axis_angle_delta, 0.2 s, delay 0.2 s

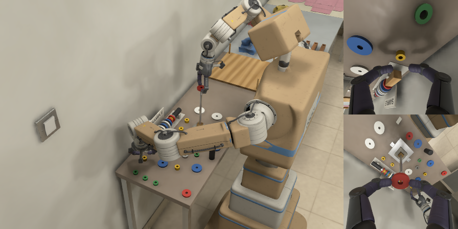R 365 -10 288, 10 9 -99, -65 76 0, 34, tips 0 -26 131, 0 24 130. L 518 258 36, 21 -36 -91, 86 51 0, 31, tips 0 24 130, 0 -23 130. Base. Camera -219 1226 1275, 40 -66 -64, -87 -50 -2

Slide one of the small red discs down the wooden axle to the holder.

right position: 0.0 -0.1 -3.0; rotation: 0.54 -0.84 -0.10 0.6; gripper: 1.8; thumb: 0.0 0.3 -0.2; index: 0.0 -0.5 -0.2
left position: 0.1 -0.2 -3.2; gripper: 3.1; thumb: 0.0 0.0 0.0; index: 0.0 -0.1 0.0
base: 0.0 0.0 0.0
